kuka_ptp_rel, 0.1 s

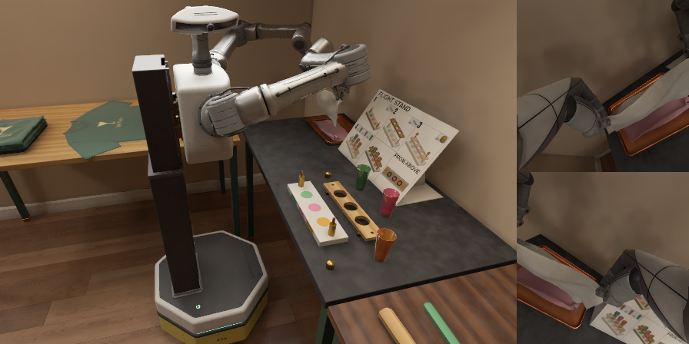R joints 106 28 -85 102 69 -82 101, 642 111 212, 1 0 -100, 100 -4 1, 0, tips 18 48 132, 17 61 137, 7 49 68, -11 46 60. L joints 89 82 -77 98 -97 62 -141, 648 315 212, 0 0 -100, -100 3 0, 0, tips 18 -44 132, 18 -60 134, 7 -49 68, -12 -47 60. Torso joints 631. Base. Camera -52 -1067 670, 23 81 -54, 96 -27 0

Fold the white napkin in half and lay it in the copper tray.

R: PTP_REL {A1 -0.63, A2 -0.18, A3 -0.40, A4 0.08, A5 -0.76, A6 0.26, A7 0.34}
L: PTP_REL {A1 -0.64, A2 -0.16, A3 -0.19, A4 0.26, A5 -0.65, A6 -0.65, A7 0.51}
